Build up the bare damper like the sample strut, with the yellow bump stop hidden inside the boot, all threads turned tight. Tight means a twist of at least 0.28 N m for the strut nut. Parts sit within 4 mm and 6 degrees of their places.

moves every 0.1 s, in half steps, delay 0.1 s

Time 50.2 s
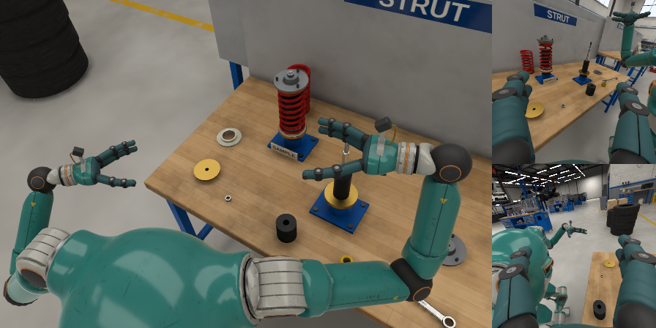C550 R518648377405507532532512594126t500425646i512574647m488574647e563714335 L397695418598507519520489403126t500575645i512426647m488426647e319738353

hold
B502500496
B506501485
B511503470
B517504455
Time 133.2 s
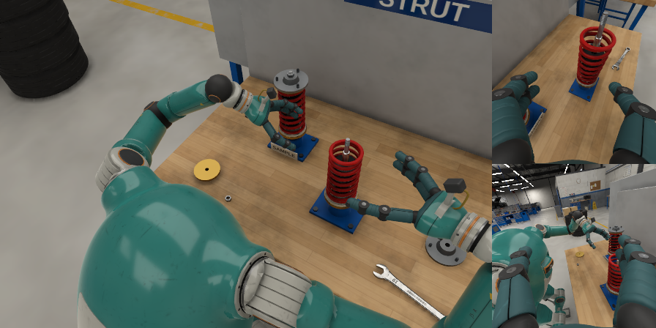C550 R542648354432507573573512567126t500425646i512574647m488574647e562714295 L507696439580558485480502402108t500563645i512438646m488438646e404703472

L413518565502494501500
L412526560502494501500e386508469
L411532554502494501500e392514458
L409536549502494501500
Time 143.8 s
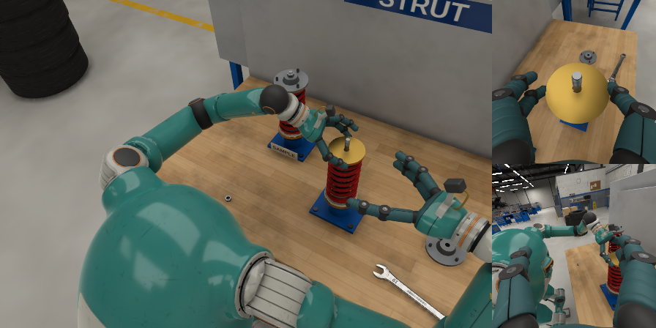C550 R542648354432507573573512567126t500425646i512574647m488574647e562714295 L542696417576562479468508406095t500558645i512438646m488453646e443697464

Lt500499500m500502500
Lt500501500i500499500m500499500
Lt500501500i500497500m500499500
Lt500502500i500496500m500498500
Lt500503500i500495500m500496500
Lt500504500i500497500m500487500
Lt500502500i500501500
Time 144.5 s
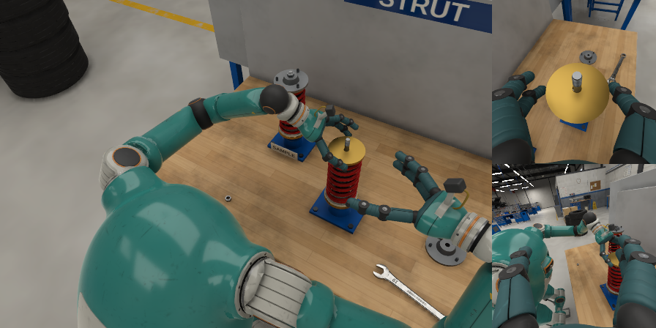C550 R542648354432507573573512567126t500425646i512574647m488574647e562714295 L542696417576562479468508406105t500562645i512433646m488448646e443697464

Li500504500m500492500
Rt500502500i500498500m500498500 L499500502t500501500m500496500
R509500512498500496500t500505500i500495500m500495500 L486490504t500504500i500498500m500494500
R521500531493502492500 L470476508
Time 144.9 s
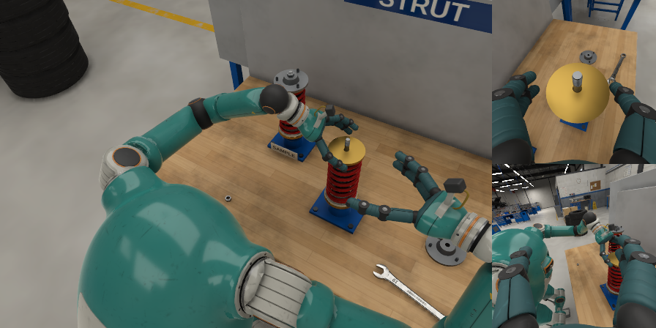C550 R542648354432507573573512567126t500426646i512572647m488572647e562714295 L542696418576562479468508406111t500565645i512436646m488437647e443697464

R536498553486504487500t500504500i500496500m500496500 L455464511
R548498569484504484500t500507502i500495501m500495501 L445456514
R555504576482504480500t500500499i500499500m500499500 L443456518
R560512576478506478500t500506501i500495501m500495501 L446462522500498500500
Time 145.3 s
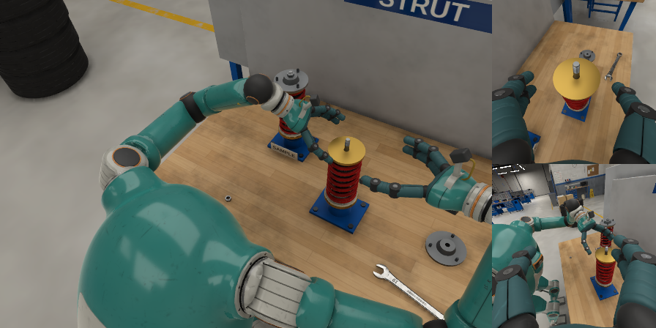C550 R551648366434521573575511565116t500433647i512566647m488566647e567705298 L532688420576562479468508406118t500568645i512433646m488433647e437694467

R562528568476508477500t500498499i500501499m500501499 L440470535500496500500
R564546558476508477500 L429478551497492501500e431498523
R561562550476508477500t500497499 L423484564497488501500e419504520
R557570540475508479500 L424490571497486501500
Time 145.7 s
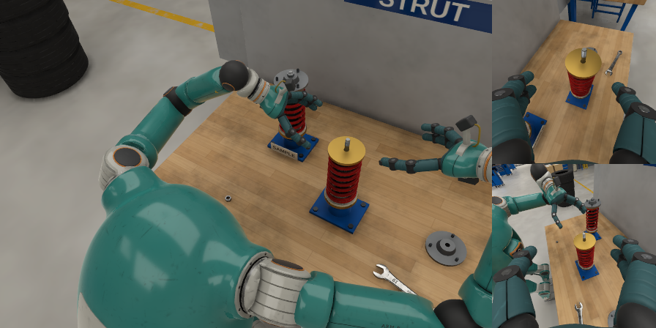C550 R565656380443544570580509559117t500432646i512566647m488566647e572691302 L517682430577561482473507404118t500568645i512433646m488433647e426691472

R555576529475508479500 L423492573499488502500
R551582523477506480500e502476492 L423494573499488502500
R550584518478506482500e501478487 L425492574498486499500
R548586514478508482500 L425494574498486499500
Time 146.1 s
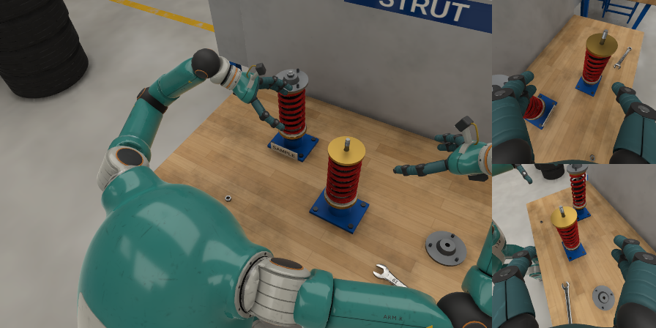C550 R577673387454563562584508554118t500432645i512567646m488567646e573686304 L501680446578562490482506402118t500568645i512433646m488433647e405691475

R547586511476508481500 L425494574497486501500
R546588508476506481500 L426494575497486501500
R545588503475506483500 L426494575499486502500e423502481
R542588499475508483500 L425494574499486502500e430506478
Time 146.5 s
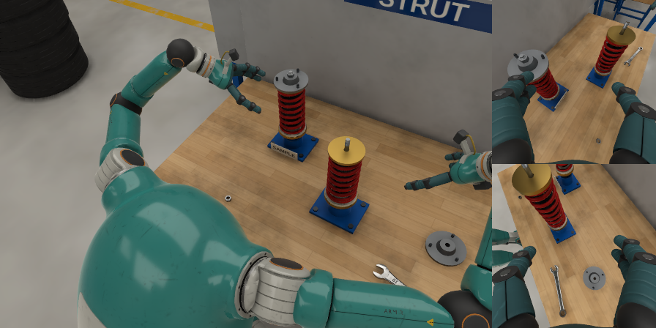C550 R588693388466578552587506549118t500432645i512567646m488567646e573686304 L485679463579561497493504400118t500568645i512433646m488433647e385691473

R541590494475508483500 L425494574497484501500e435506476
R538592490475508483500 L425494574497484501500e444508477
R539590485475506483500 L425494574500486500500
R538588483474506485500 L426494572500486500500
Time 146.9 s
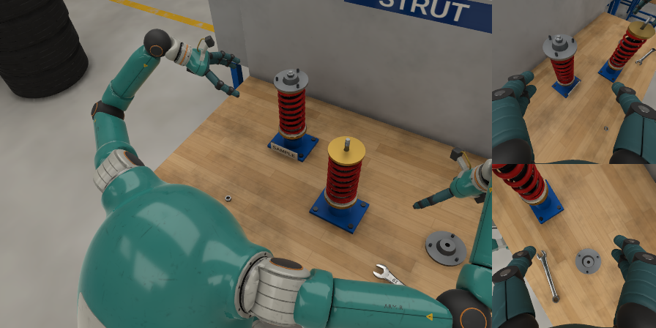C550 R597713386478590537590504543118t500432645i512567646m488567646e573688306 L468677479579561505504503400118t500568645i512433646m488433647e371693468

R535590479474508485500 L425494574497486501500
R534592478476508486500 L425494574497486501500
R532590477476508486500 L426494572498486499500
R531588479475508488500 L428494572500486500500
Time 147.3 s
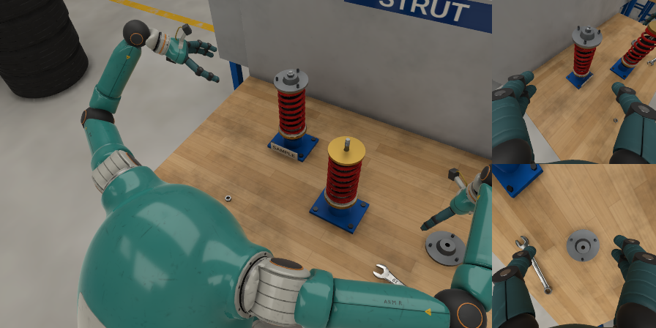C550 R605733381489597520593502537118t500432645i512567646m488567646e572691307 L452676495578561512514501401118t500568645i512433646m488433647e363695464

R526580483477506489500 L434496566499486502500e490500494
R521570487480506491500 L443496557499488502500
R514556492484504491500 L456496544500490500500
R507542495488504493500 L468496532500492500500
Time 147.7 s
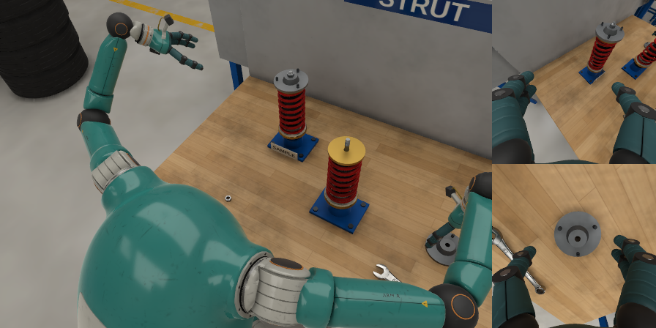C550 R611750378497600504595501532118t500432645i512567646m488567646e572696312 L438675509577561518523500403118t500568645i512433646m488433647e360695462

R501524498493502496500 L480498518
R500508500
R500502500
hold
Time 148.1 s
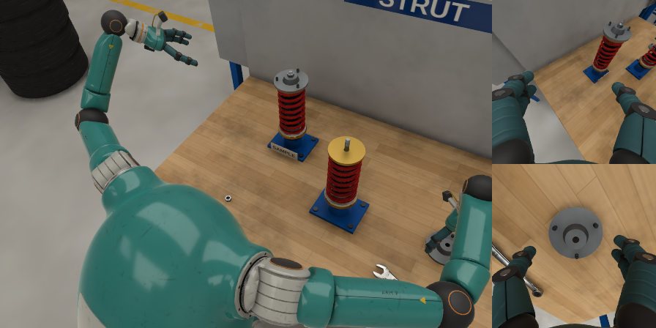C550 R611754377500600500595500531118t500432645i512567646m488567646e572698314 L435675513576561520525500403118t500568645i512433646m488433647e359694462

hold
R501514503
R501532505
R501542505
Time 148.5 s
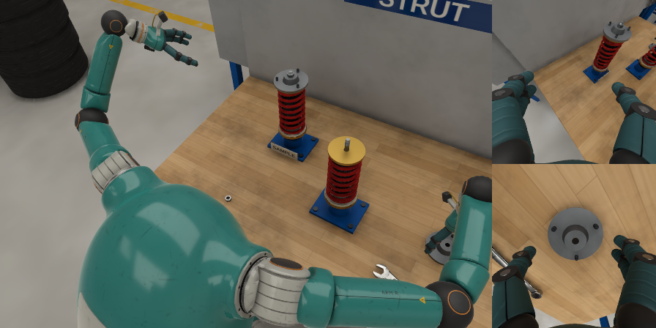C550 R611756377500600500595500531118t500432645i512567646m488567646e572698314 L435675513576561520525500403118t500568645i512433646m488433647e359694462

R502540504
R502530501 L500500500
R502522501
R500516500
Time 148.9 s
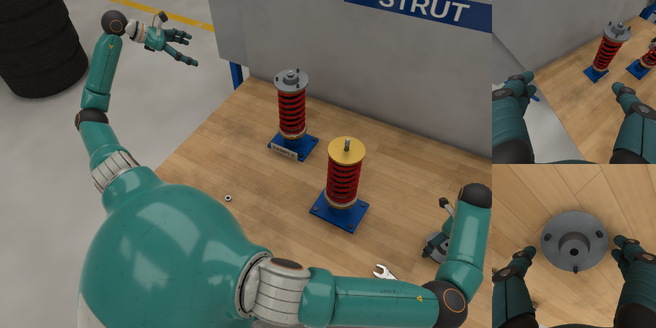C550 R612764378500600500595500531118t500432645i512567646m488567646e571702316 L435675513576561520525500403118t500568645i512433646m488433647e359694462

R500514500
R500508500
hold
hold
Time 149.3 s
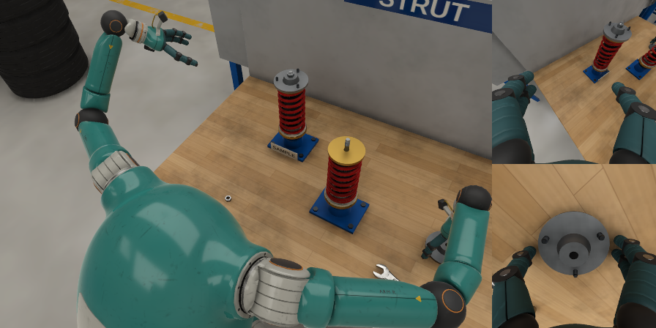C550 R612765378501600501595499531118t500432645i512567646m488567646e570703316 L435675512576561520525500403118t500568645i512433646m488433647e359694462

Rt500509500i500492500m500493500
Rt500514500i500487500m500487500
Ri500487500m500487500
Rt500509500i500486500m500487500
Rt500499501i500495501m500496501
Rt500516503i500484502m500484502
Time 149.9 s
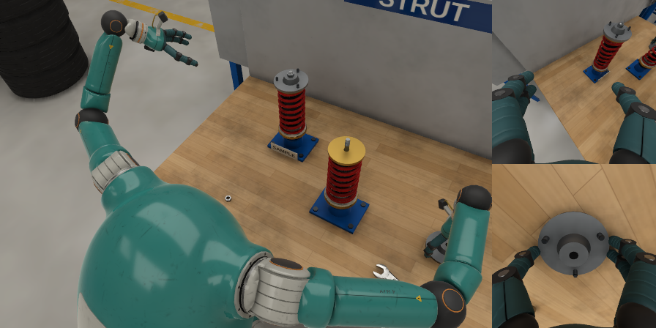C550 R612765378501600501595499531102t500439645i512558645m488558646e570703316 L435675513576561520525500403118t500568645i512433646m488433647e359694462

Rt500534501i500473501m500473501
Rt500542498i500468500m500467500
hold
Rt500544495i500465498m500465498
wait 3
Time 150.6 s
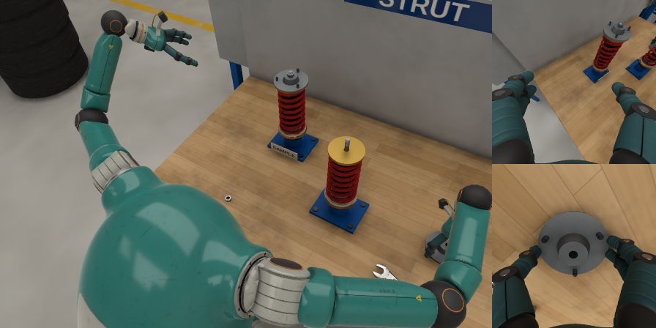C550 R612765378500600500595500531098t500441646i512556646m488556647e570703316 L435675513576561520525500403118t500568645i512433646m488433647e359694462

R498502499
R498494499
R500486500
R498482499t500539494i500466496m500467496
R499454502t500540493
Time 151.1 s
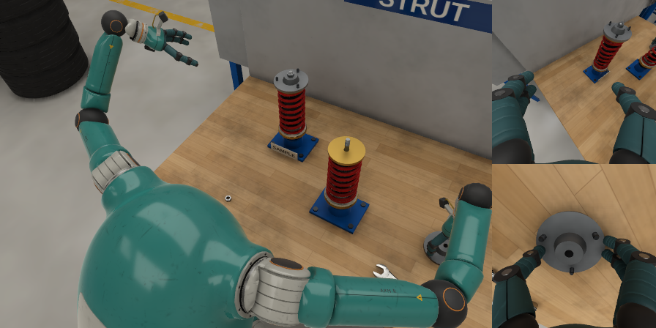C550 R612763378499600500595501531087t500446646i512551647m488551647e571702316 L435675513576562520525500403118t500568645i512433646m488433647e359694462

R499428502501498498500e506476494
R498406503
R496394502500498500500
R496388502500498500500
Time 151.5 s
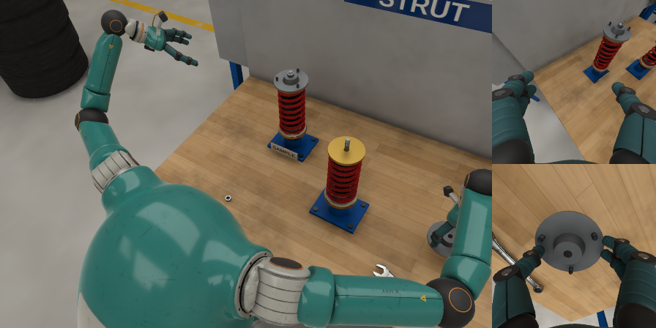C550 R611747378500600500595500532087t500445646i512549647m488549647e572697315 L435675513576561520525500403118t500568645i512433646m488433647e359694462

R494390503500496500500
R494390503e510432506
R494390503499498502500e507418504
R495390501499498502500e503414506
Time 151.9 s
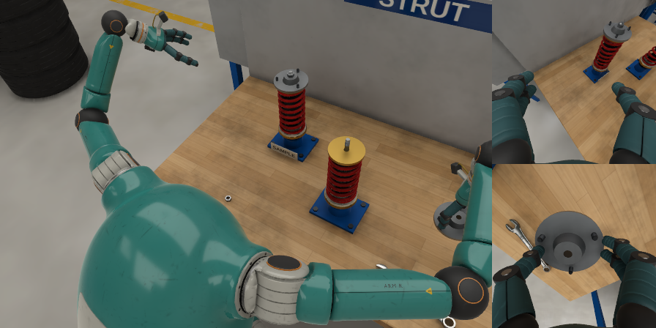C550 R610723379500600500594500534087t500445646i512549647m488549647e574685315 L435675513576562520525500403118t500568645i512433646m488433647e359694462

R493392505e498418508
R488392505500498500500e497422512
R482392508500496500500e495428513
R471396511e491432516 Le500502500
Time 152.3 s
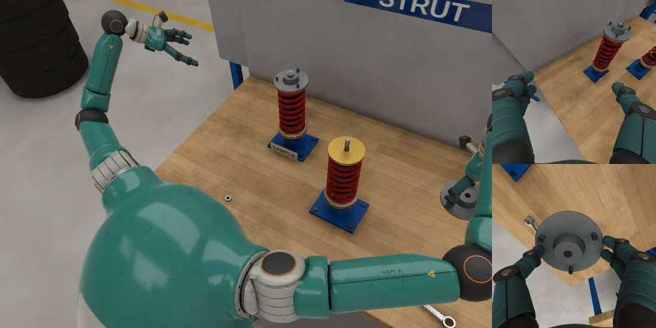C550 R608701380500600500593500536087t500445646i512549647m488549647e574667317 L435675513576562520525500403118t500568645i512433646m488433647e359694462

R461396515500496500500e486430515
R445412519e485436514
R429422526500496500500e483442509
R416448530500496500500e484448504
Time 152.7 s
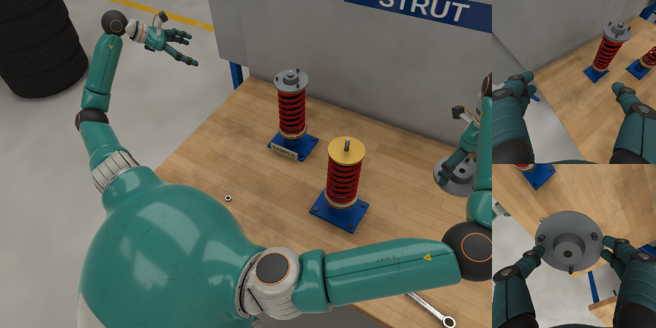C550 R598680383500600500592500538087t500445646i512549647m488549647e572652320 L435675513576561520525500403118t500568645i512433646m488433647e359694462

R405470533e486460504
R399486534500498500500e492480509
R399496534499496502500e494488518
R401502535501496503500
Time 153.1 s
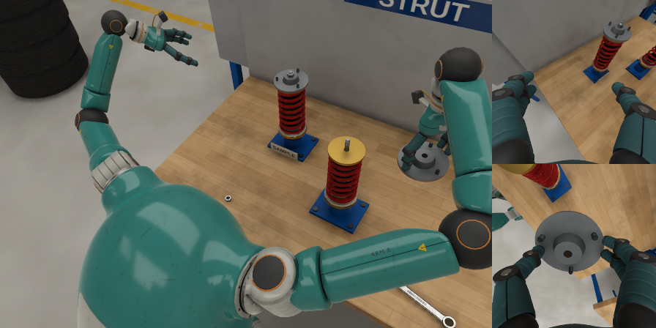C550 R577675391501600499591500541087t500445646i512549647m488549647e569644321 L435675513576561520525500403118t500568645i512433646m488433647e359694462

R403504531
R414506529500498500500
R428512525
R445512519501498503500
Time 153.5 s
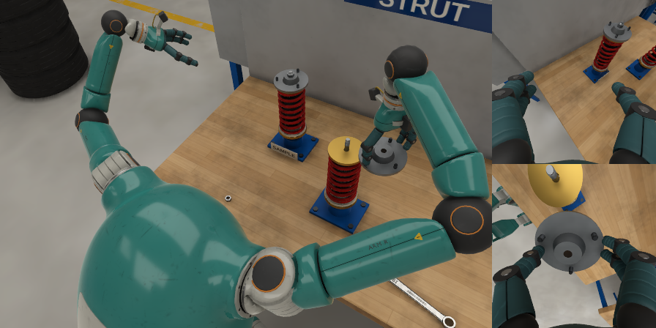C550 R558676397500600499591500542087t500445646i512549647m488549647e568643327 L435675513576561520525500403118t500568645i512433646m488433647e359694462

R458508513501498503500
R478502506
hold
R500498500
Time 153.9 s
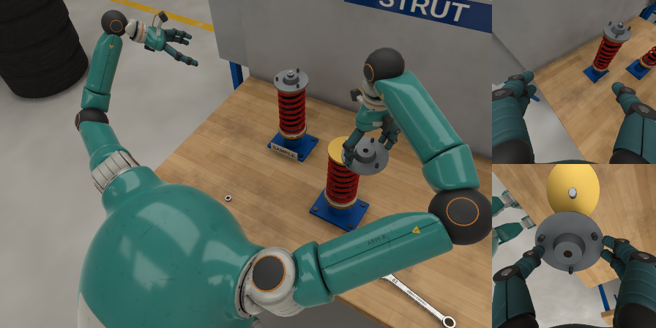C550 R550678400499600500590501543087t500445646i512549647m488549647e568643331 L435675513576561520525500403118t500568645i512433646m488433647e359694462

hold
R500498504
R493498524497500501500
R486498545495500501500e485490554
R479500560493500500500e476482565
R477500563493500500500e470478568
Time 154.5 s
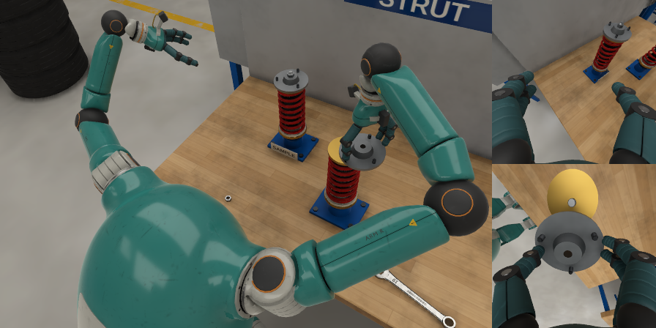C550 R549678405499600498590502543087t500445646i512549647m488549647e566642337 L435675512576561520525500403118t500568645i512433646m488433647e359694462

R481500556495500501500e471484562
R486502545496500502500e478494545
R491510527497500501500
R496516511
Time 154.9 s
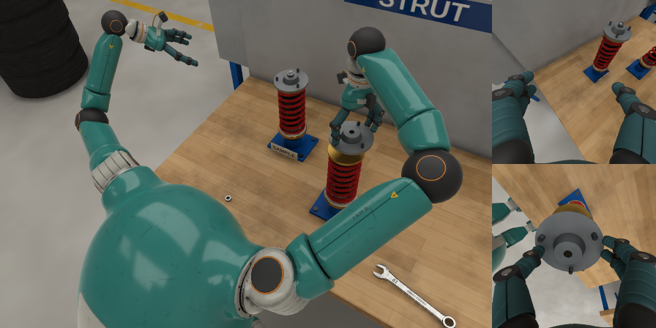C550 R545679417497600493590505543087t500445646i512549647m488549647e561639350 L435675513576562520526500403118t500568645i512433646m488433647e359694462

R499520502
R500520500
R500512500 L500500500
hold
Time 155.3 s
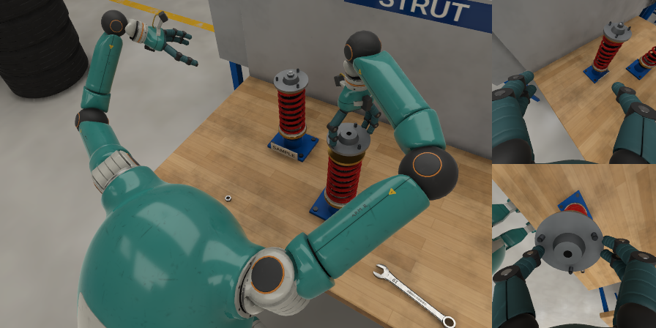C550 R544683418498600492590505543087t500445646i512549647m488549647e561641351 L435675513576561520525500403118t500568645i512433646m488433647e359694462

hold
hold
R500508500
R500520500
R502526501
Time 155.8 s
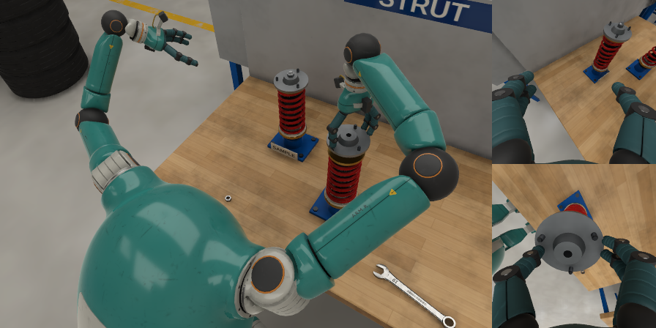C550 R544684418498600492590505543087t500445646i512549647m488549647e561641351 L435675513576561520525500403118t500568645i512433646m488433647e359694462

R502524501
R500522500
R500520500
R502512501
